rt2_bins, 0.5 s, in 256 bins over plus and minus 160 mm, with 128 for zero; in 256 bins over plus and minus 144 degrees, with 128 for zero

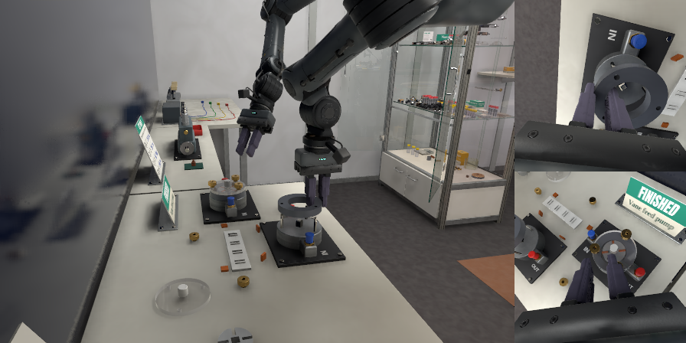R 329 -262 1006, 55 38 -74, 57 -82 0, 23. L 274 13 949, 0 0 -100, 97 -23 -1, 19. Base. Camera 742 681 1299, -41 -85 -33, -90 43 -1

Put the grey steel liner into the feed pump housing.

0 128 128 128 128 128 128 192 128 129 117 128 127 128 254 128 128 128
